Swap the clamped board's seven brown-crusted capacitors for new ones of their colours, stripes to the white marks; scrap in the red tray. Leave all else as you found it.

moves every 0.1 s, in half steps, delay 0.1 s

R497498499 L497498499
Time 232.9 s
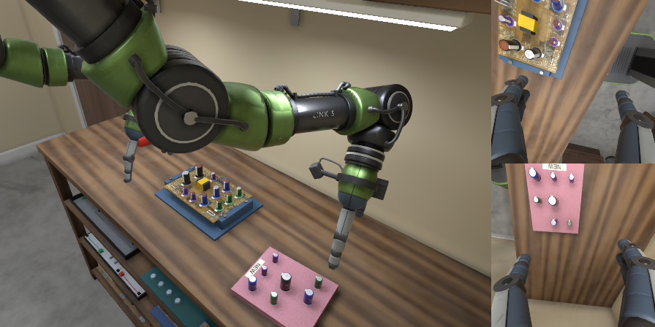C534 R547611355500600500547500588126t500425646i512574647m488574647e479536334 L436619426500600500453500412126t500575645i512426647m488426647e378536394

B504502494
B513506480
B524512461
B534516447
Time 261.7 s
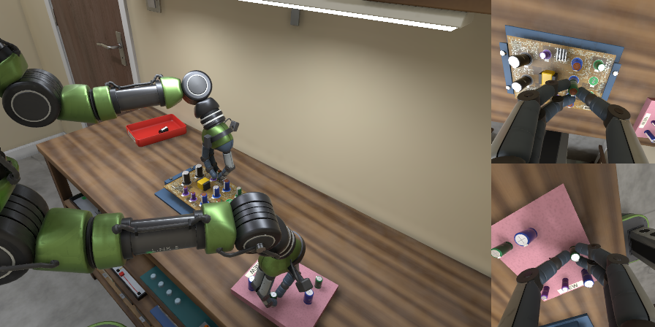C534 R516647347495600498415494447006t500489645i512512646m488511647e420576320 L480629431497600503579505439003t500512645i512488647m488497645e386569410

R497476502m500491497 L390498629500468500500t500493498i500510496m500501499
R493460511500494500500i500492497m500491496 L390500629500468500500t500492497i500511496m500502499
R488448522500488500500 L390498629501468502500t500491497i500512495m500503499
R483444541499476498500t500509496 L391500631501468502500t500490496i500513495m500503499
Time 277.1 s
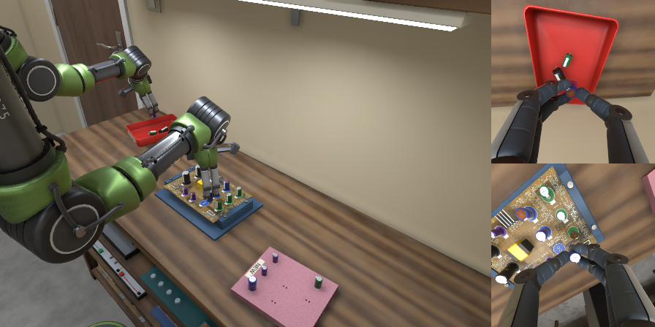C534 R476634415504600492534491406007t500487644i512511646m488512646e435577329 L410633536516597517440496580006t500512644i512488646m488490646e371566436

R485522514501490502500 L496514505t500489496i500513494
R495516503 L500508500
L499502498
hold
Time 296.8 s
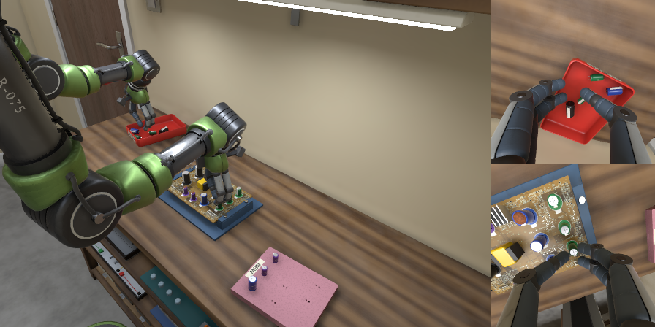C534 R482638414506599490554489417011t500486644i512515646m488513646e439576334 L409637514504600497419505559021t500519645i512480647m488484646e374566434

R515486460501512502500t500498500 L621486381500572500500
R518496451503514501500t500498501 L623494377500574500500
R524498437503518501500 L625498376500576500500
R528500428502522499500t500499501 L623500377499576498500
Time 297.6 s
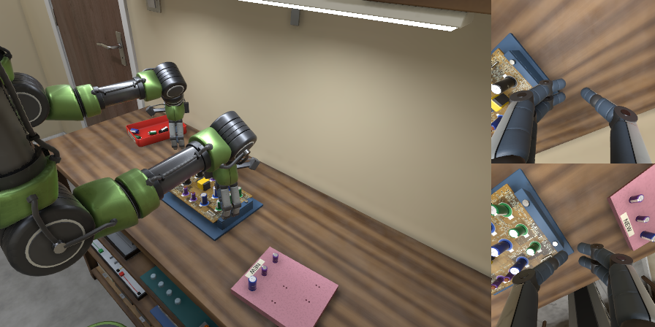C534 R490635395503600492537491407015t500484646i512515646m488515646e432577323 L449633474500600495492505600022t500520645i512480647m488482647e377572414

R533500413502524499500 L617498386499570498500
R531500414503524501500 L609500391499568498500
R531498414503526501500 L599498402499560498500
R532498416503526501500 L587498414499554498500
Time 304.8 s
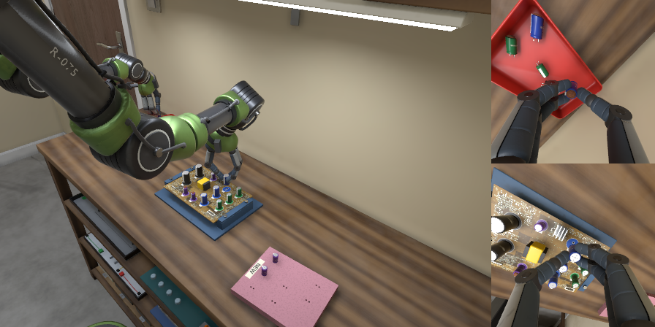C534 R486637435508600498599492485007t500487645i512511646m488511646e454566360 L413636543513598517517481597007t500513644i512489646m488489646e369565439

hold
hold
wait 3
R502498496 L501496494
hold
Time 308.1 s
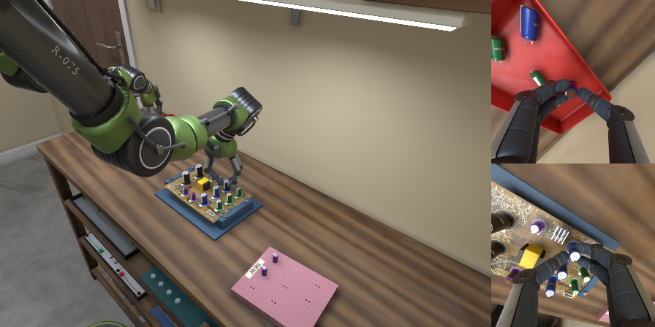C534 R486640434509600497599491488013t500485645i512515647m488514646e454566360 L413645543512598517517481597014t500516645i512485647m488486647e370564441

R505468478507482493500t500499500m500502500 L520438449499510503500i500497500m500497500
R508480464510474489500 L531442421499516506500t500501501
R513490454515464483500t500499501 L546456390497522507500
R519496443518458477500t500499501 L555472366498528508500
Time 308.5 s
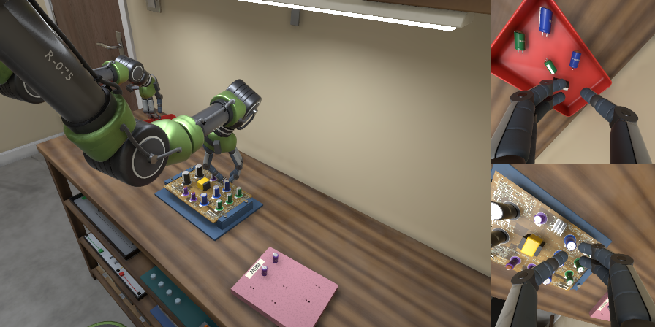C534 R487635432512599502599488496016t500483645i512516647m488516646e452568356 L416636536512598516522481596022t500520645i512481647m488481647e368568433

R527500433520450471500 L563488349496532509500
R531502426517444468500 L566494342496534509500
R535502416514436465500 L568498341494534509500
R535502409508430464500 L568500338494534509500
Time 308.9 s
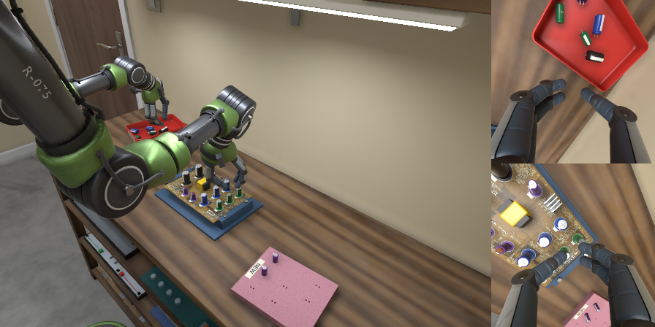C534 R491634422525595518594472521017t500482646i512516647m488517646e445573343 L425632512509599513539484591022t500520646i512481647m488481647e364574417

R534500405502424466500 L568500338492534510500
R532500401494420468500 L567500340492534510500
R534498400486416471500 L568500341491532508500
R534498400478416476500 L568500341491532508500
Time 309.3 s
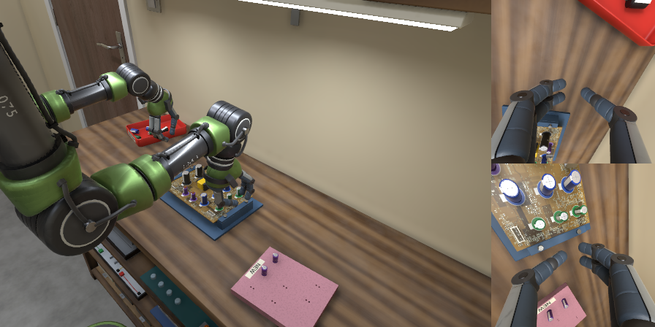C534 R497634406532589533569454556017t500482646i512516647m488517646e437576330 L436632484505599509557490581022t500520646i512481647m488481647e360576406

R532498401472416482500 L565500345491532508500
R533498403466420488500 L564500351491532508500
R533498406462426496500 L559500361490530506500
R535496409460432500500 L555500373492526505500
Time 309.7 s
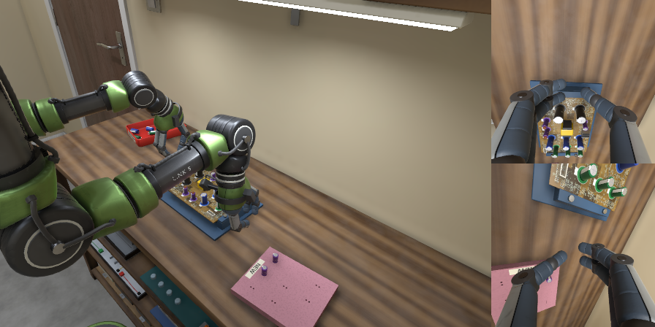C534 R503634389525590535528458587017t500482646i512516647m488517646e432577323 L447632457501600504572497569022t500520646i512481647m488481647e358576401

R534498415458438505500 L546500390492522505500
R533502422460444508500 L542500405493518504500
R529510434464450511500 L532504423493516504500
R525520442470456512500 L525508439495512503500
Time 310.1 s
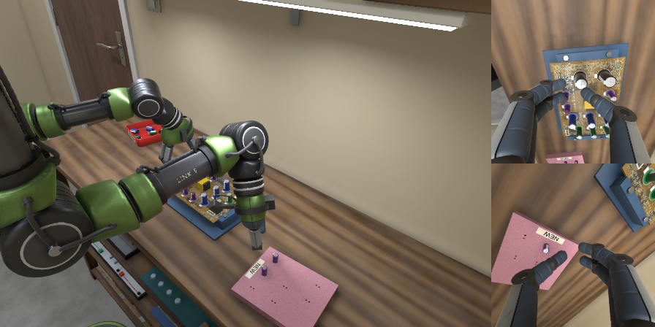C534 R508634374512597521492480598017t500482646i512516647m488517646e434577324 L455632437498600500581502559022t500520646i512481647m488481647e360576400

R516534454475462513500 L517518456497510502500
R510540463481470512500 L511528469
R507538477489478509500 L505532482497504499500
R503532486496486505500 L502530492
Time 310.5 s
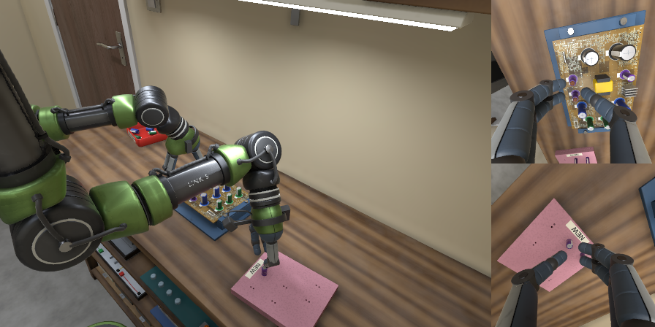C534 R511639365500600507470494595017t500482646i512516647m488517646e436577326 L459635428496600498585505553022t500520646i512481647m488481647e362576400

R501520494498492501500
L497508499
hold
hold
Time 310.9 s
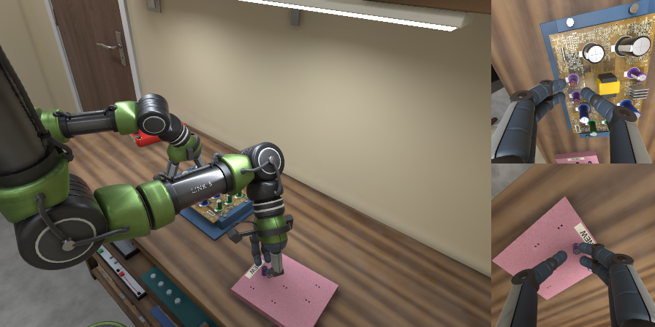C534 R512644363498600504464495593017t500482646i512516647m488517646e437577327 L459639427496600497585505552022t500520646i512481647m488481647e363576400

hold
hold
R498498501 L497500499
R497498502 L496500500
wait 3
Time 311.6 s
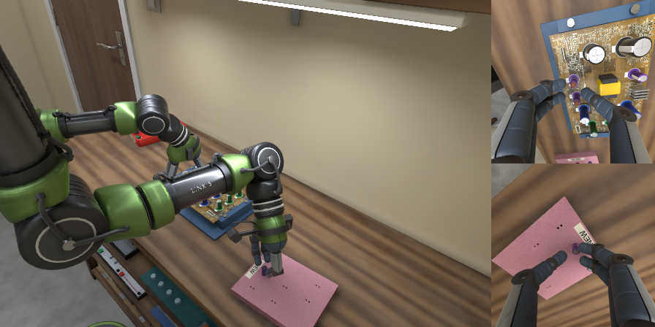C534 R512644363498600504464495593017t500482646i512516647m488517646e437577327 L459639427496600497585505553022t500520646i512481647m488481647e362576400

R497500499t500501500 L497502502t500499500m500501500
R497502502502498499500t500504498i500497499m500498499 L497508502t500495498i500503499m500504499
R497504502503496501500t500501500i500499500m500498500 L497514502t500497500i500502500m500502500
R495506503t500504499i500497499 L497518499501500502500t500494498i500504499m500505499
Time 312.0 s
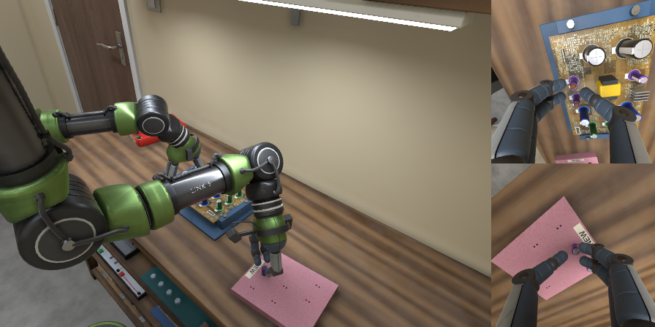C534 R512644363498600505463495593015t500484645i512515646m488516646e437577326 L459640428496600497585505553019t500518645i512482646m488483647e362576400

R496510500t500506498i500495498m500496499 L497518499t500500501i500501500m500501500
R497512499t500499500i500500501m500500501 L497514499m500499500
R497514499i500501501 L497510499
R500512500m500502501 Lm500499500
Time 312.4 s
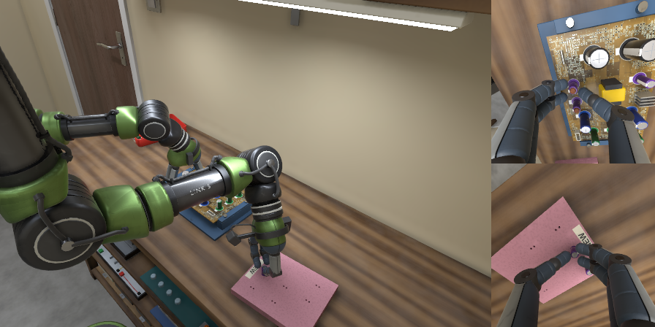C534 R511646364498600505462494592010t500487644i512513646m488514646e437577326 L459643428495600498585505553016t500517646i512484646m488484646e363576400

R497508499t500498501
R497504499
R497502499
hold
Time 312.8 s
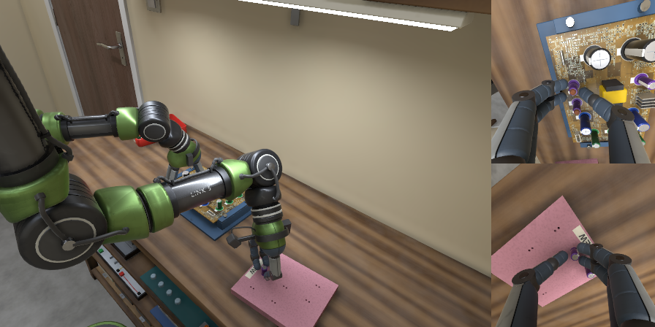C534 R511648364498600505462494592014t500484645i512514647m488515647e437577327 L459644428495600498585505553017t500517646i512484646m488483646e363576400

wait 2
L500496500499498498500t500495500i500503501m500504500
Lt500494500i500504501m500505500
hold
L499500498t500494500i500506500m500505500
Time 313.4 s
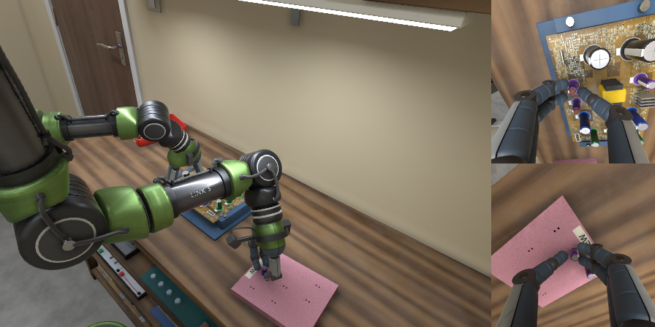C534 R511648364498600505462494592014t500484645i512514647m488515647e437577327 L459643428496600497585505553011t500514646i512485647m488486647e363576400

L500500500t500499499i500502499m500505500
Li500501499m500505500
L501500502t500500499m500505500
Li500502499m500502500
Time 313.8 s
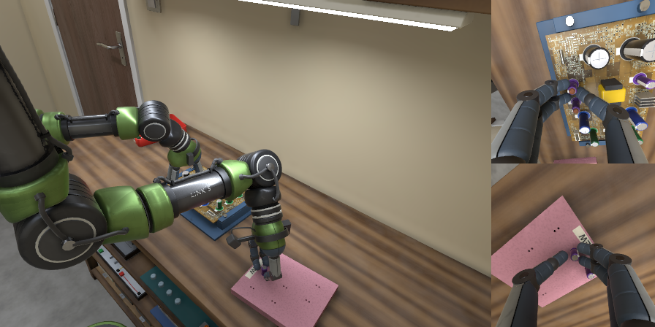C534 R511648364498600505462494592014t500484645i512514647m488515647e437577327 L459643428496600497584505553006t500512646i512487647m488491647e363576400

L504498502t500489495i500510496m500507496
Lt500482491i500517493m500512493
L501494502t500486494i500514495m500508496
Lt500488494i500516493m500506497
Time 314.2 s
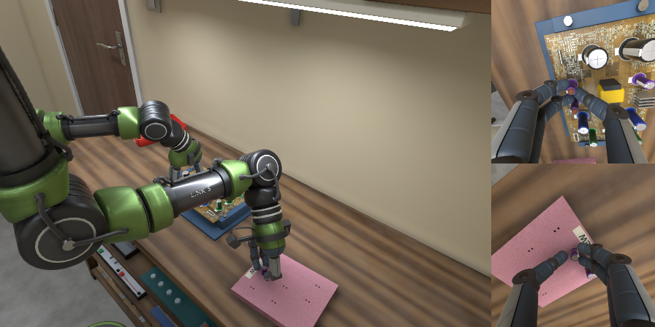C534 R511648364498600505462494592014t500484645i512514647m488515647e437577327 L459644428496600497584505553000t500508644i512486647m488498644e364576401

L500490500t500486493i500519492m500506497
L500488500t500483491i500522490m500509495
L500484500t500481489i500524488m500511494
L500482500t500478487i500527487m500512493
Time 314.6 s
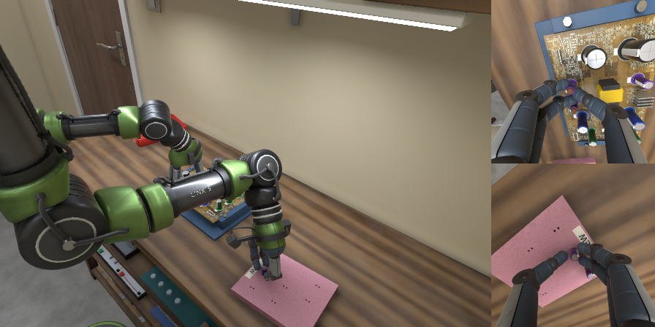C534 R511648364498600505462494592014t500484645i512514647m488515647e437577327 L460643428496600497584505553000t500507643i512486647m488500643e364576401

L499480498t500476485i500529485m500514492
L497482499t500479487i500528486m500512493
Lt500485492i500523489m500507496
Lt500491496i500519492m500502499
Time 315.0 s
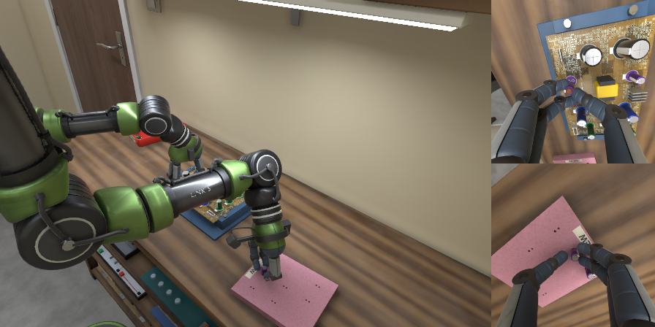C534 R511648364498600505462494592014t500484645i512514647m488515647e437577327 L460640428496600497584505553000t500505642i512486647m488501642e363576400

Lt500494498i500517493m500501500
hold
Lt500492497
Rt500504500i500496500m500495500 L497496499t500493497i500514494m500501499
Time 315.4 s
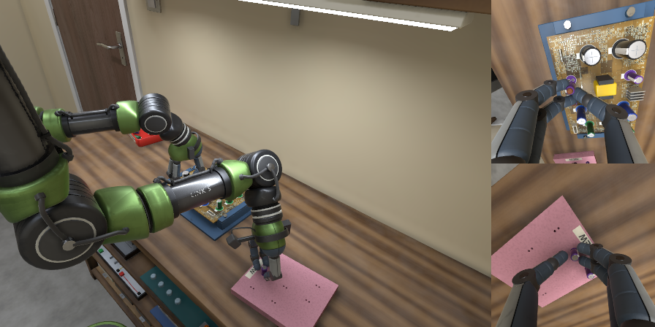C534 R511648364498600505462494592014t500484645i512514647m488515647e437577327 L460639429496600497584505553000t500507644i512486647m488500643e363576400

R500498500499500498500t500505500i500495500m500494500 L497488499t500496499i500511496m500499501
R502496499t500505500 L497478502t500498499i500510496m500497501
R500496500t500503499i500497499m500497499 L491464513502496499500t500500501i500509497m500496502
Rt500505498i500496498m500496498 L482456528505494497500i500508497m500496501
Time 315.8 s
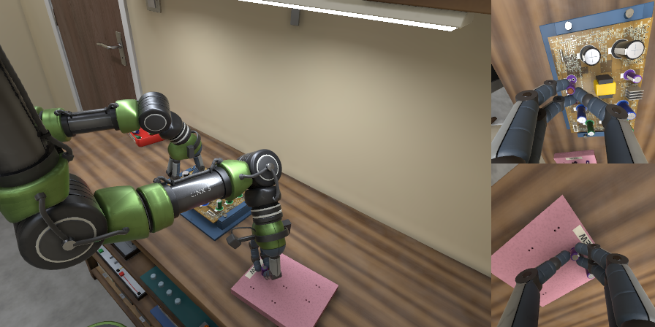C534 R512648364498600505462495592006t500488646i512511647m488511647e437577327 L460638429496600497584505553000t500508644i512486647m488499644e363576400

Rt500504498 L464458556507486496500t500499500i500507497m500496501
Rt500504499 L449468584510482494500t500499499i500506498m500497501
R497490499i500497500m500498500 L436482612512474490500i500505498
R496476500t500502500i500498500m500499500 L427492627514472489500t500498499
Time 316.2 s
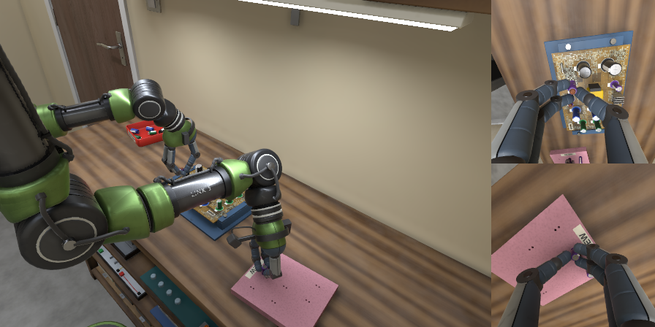C534 R512648364498600505462495592003t500489645i512509646m488509646e437577327 L455631437498600500581501559003t500511646i512487647m488495645e360576400

R493458507500496500500 L421496637516470488500
R484444515500488500500t500502499i500497499 L417498642518468487500t500497499
R471438533500476500500m500498499 L418498644516468485500
R454438551498466501500 L416500643516468485500
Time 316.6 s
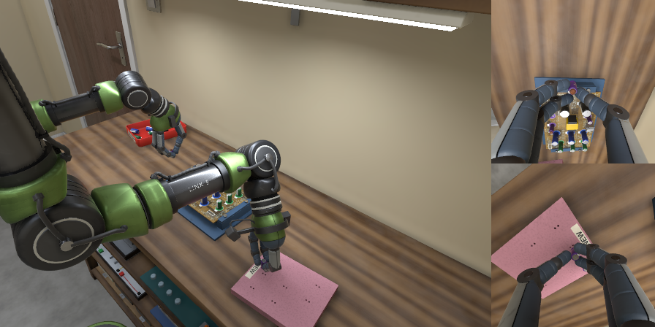C534 R511642365498600505460495592003t500489645i512510647m488509646e436577326 L444630460505600508569491571003t500511645i512487647m488494645e354577399

R438452575498452501500 L417500642515468483500t500496499m500501500
R423468591498440501500 L417500645515468483500
R413486605501430502500 L419500646515468483500
R405494612501424502500t500503499i500496499 L418500644515470483500i500506498
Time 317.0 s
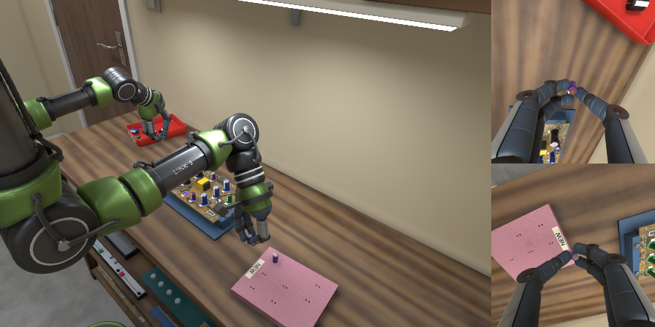C534 R502633376497600503438496579003t500489645i512509647m488509646e434577325 L430630485512598518553478582003t500510645i512487647m488494645e353577400

R402498614502422503500t500504499 L421500637514470481500
R401498617502422503500 L425498632513472483500
R401500617502422503500 L429500623510474482500
R401500617502422503500t500503499 L435500614511476484500
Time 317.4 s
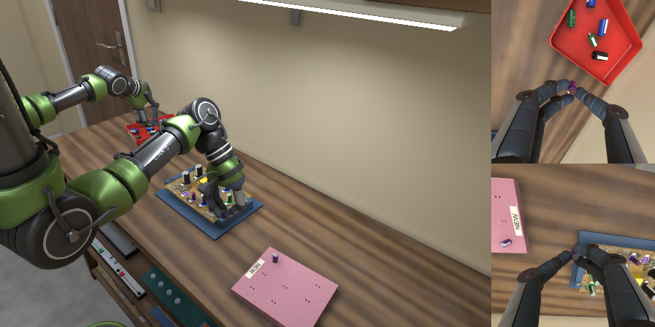C534 R486632396495600501410495544003t500490645i512509647m488509646e433577326 L417630509519594527535468588002t500510645i512487647m488495645e355576405

R403500616502422503500t500502499i500497499m500499500 L444508599509478485500
R407500611502426503500t500501499i500498499 L452514585509482487500
R418504599502434503500 L461522565505486490500
R431510582502444503500t500501500 L468526551505488492500t500498499i500505498m500499500
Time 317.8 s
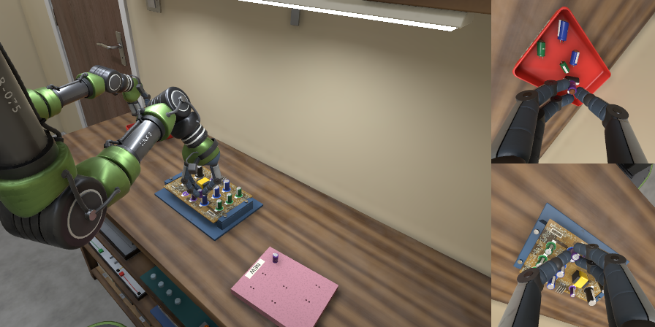C534 R470633416494600498400494500003t500489645i512509647m488509646e434576333 L408632528523591534520461590002t500510645i512487647m488495645e358575414

R449522561502458503500t500502500i500497499 L478530536504492495500
R463530542504470502500t500504499m500498500 L484528524502494496500
R481534522503484501500 L491522513
R491528508t500503499m500499500 L494514506502498499500
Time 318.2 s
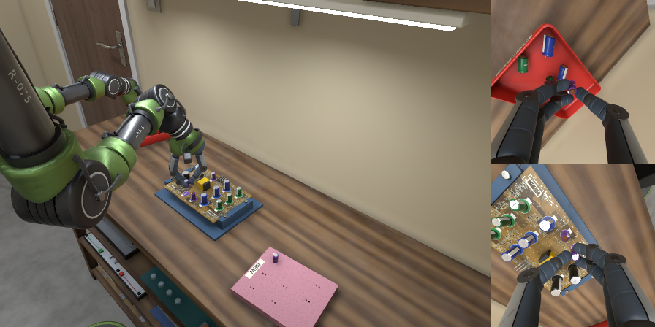C534 R460636428493600497404492472003t500489645i512509647m488509647e434575339 L404637536525589537514458590003t500510645i512487647m488494645e359574420

R498518501t500502499 L498508501
hold
R501502497t500501500i500498499
hold
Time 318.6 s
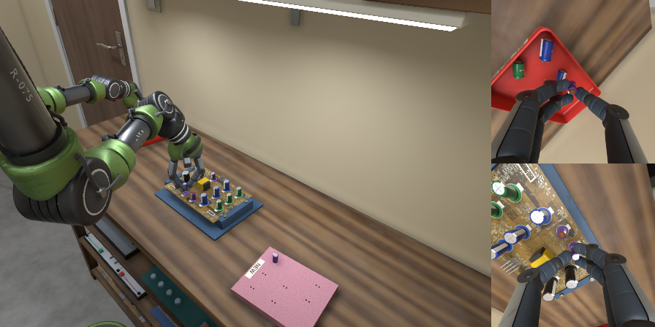C534 R459640430493600497405493469003t500489645i512509647m488509647e434575340 L403639537525589538513458590003t500510645i512487647m488494645e359573421

hold
Ri500499499
hold
R502498496i500499500 L500496496
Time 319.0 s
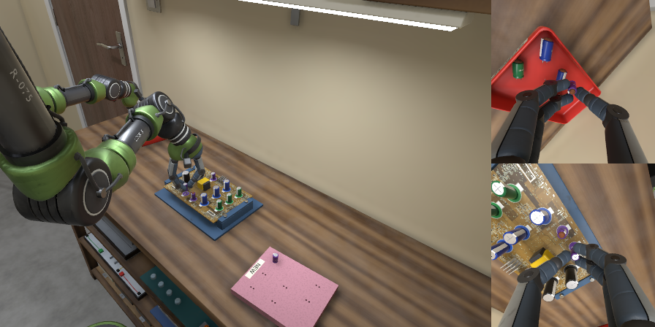C534 R459640430493600497405493469003t500489646i512509647m488509647e434575340 L403639537525589538513458590003t500510645i512487647m488494645e359573421

Rm500500499
hold
Rt500501499
Rm500499500 L501498497
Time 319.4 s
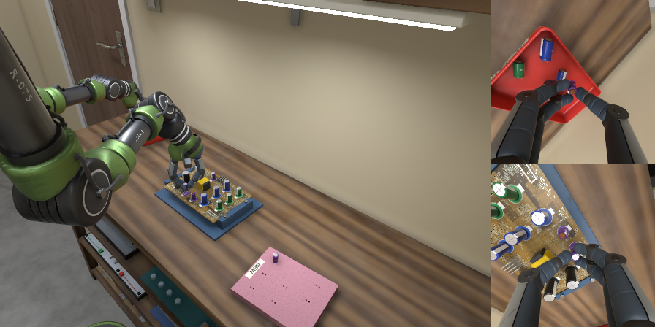C534 R459640430493600497405493469004t500489646i512510647m488509646e434575340 L403639537525589538513458590003t500510645i512487647m488494645e359573421

hold
R499500498500502500500i500498499
R498500497501514502500t500502500 L504498500
R500502496499528503500 L511498502
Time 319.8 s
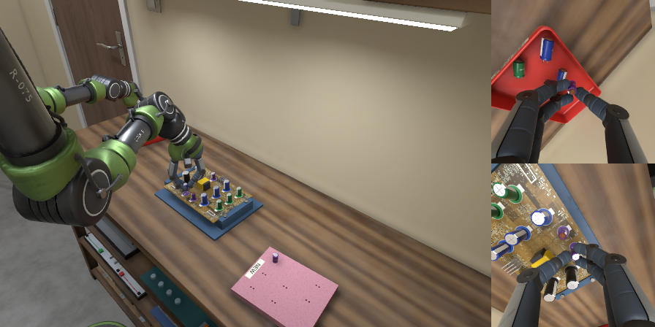C534 R459640430493600497405493469004t500489645i512509647m488509647e434575340 L403639537525589538513458590003t500510645i512487647m488494645e359573421

R498502494499532503500t500502499i500498499 L523496507
R500504496498526501500 L534496509
R499504498t500501499 L545496512
R499504498500506500500 L552498515
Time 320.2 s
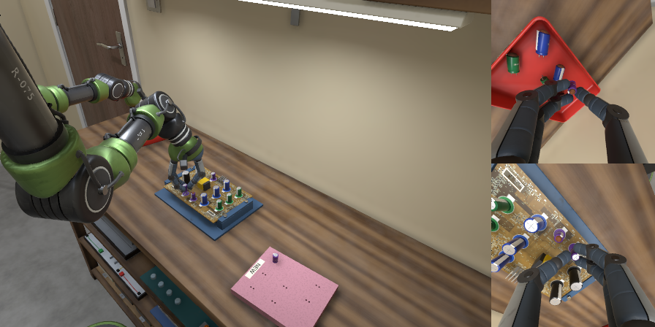C534 R459640429491600498402491484003t500489645i512509647m488509647e434575342 L406639538525589538513458590003t500510645i512487647m488494645e360573423

R499504498t500502499 L556496517
R500504496t500503499i500497499m500498499 L557498516
L556498517
R501502497t500503499 L555500515
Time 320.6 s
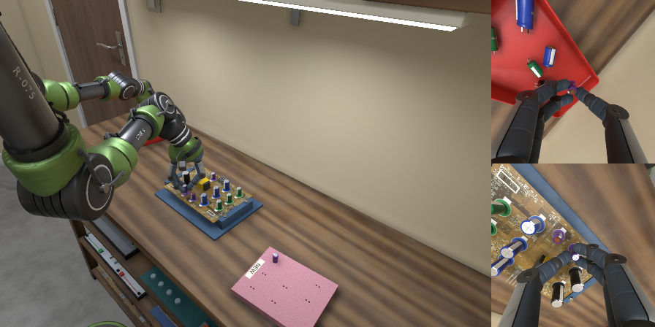C534 R459641429491600498401491487003t500489645i512509647m488509647e434575342 L416639541525589538513458590003t500510645i512487647m488494645e365570429

L546510513
L537524510
L523536507
L514542503
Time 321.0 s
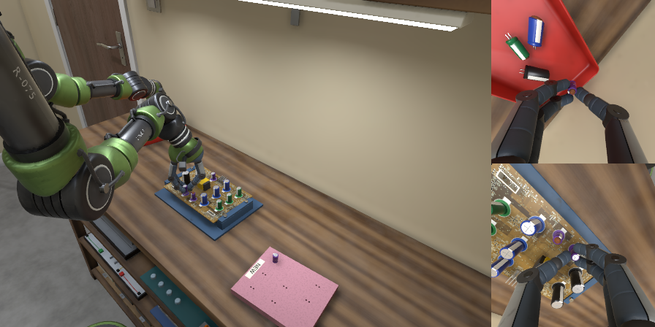C534 R459642429491600498401491487003t500489645i512509647m488509646e434575342 L424641544525589538513458590003t500510645i512487647m488494645e370567435

L506540498
L502532496
L501518497
Li500502500
